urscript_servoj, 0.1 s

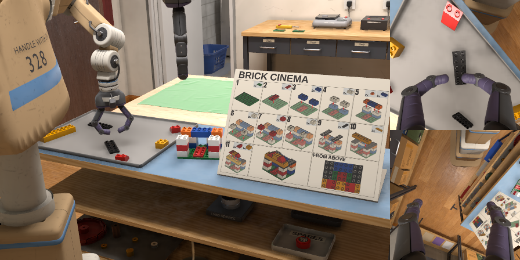R joints 136 14 -110 90 -84 44 71, 375 -163 410, 0 0 -100, 0 100 0, 126, tips 0 -74 146, 0 74 147. L joints 70 89 -112 129 -55 -25 135, 160 445 53, 0 0 -100, -97 -25 0, 22, tips 0 20 130, 0 -19 130. Torso joints 636. Base. Camera 361 -989 594, 4 93 -36, 100 -6 -5
servoj([2.3808, 0.2408, -1.9148, 1.5765, -1.4646, 0.7761, 1.2383]) # right
rq_move(0) # right
set_thumb([0.000, -0.074, 0.146]) # right
set_index([0.000, 0.074, 0.147]) # right
servoj([1.2288, 1.5612, -1.9608, 2.2432, -0.9535, -0.4384, 2.3645]) # left
rq_move(210) # left
set_thumb([0.000, 0.020, 0.130]) # left
set_index([0.000, -0.019, 0.130]) # left
set_torso([0.636])
set_base([0.000, 0.000, 0.0000])

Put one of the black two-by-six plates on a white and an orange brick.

servoj([2.3806, 0.2403, -1.9153, 1.5756, -1.4646, 0.7759, 1.2377]) # right
servoj([1.1916, 1.5873, -1.9880, 2.2291, -0.8827, -0.4510, 2.3298]) # left
rq_move(209) # left
